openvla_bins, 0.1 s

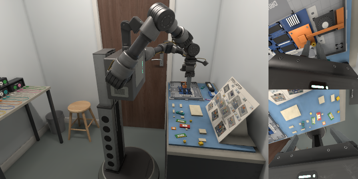R 338 -42 1059, 4 91 40, -27 40 -88, 110. L 542 -61 1687, 4 92 40, 69 -31 65, 22. Base. Camera 1509, -4 -91 -40

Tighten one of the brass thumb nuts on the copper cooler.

128 128 128 128 128 128 255 128 128 128 126 91 112 51 128 128 128
